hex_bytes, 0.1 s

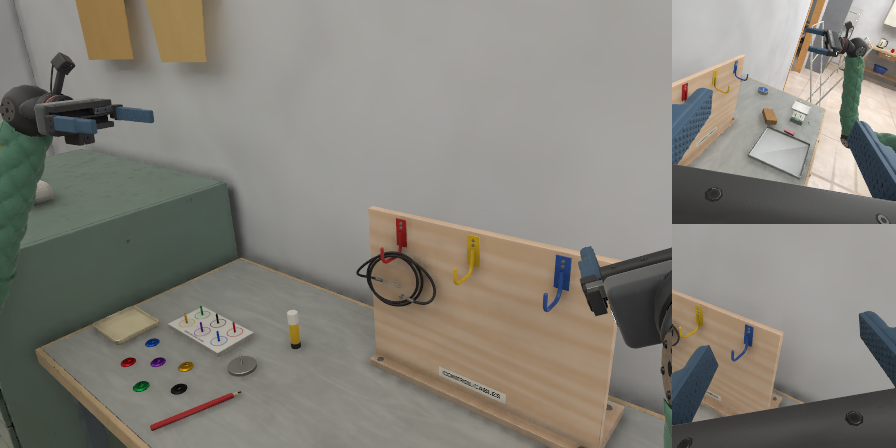R 263 194 414, 32 7 95, 88 -39 -26, 110. L -350 126 840, 90 7 -44, -43 -6 -90, 105. Camera 1508, -3 36 93, 100 7 0

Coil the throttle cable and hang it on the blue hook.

8007FF8018008008000007C17CC87E85B7AD802205
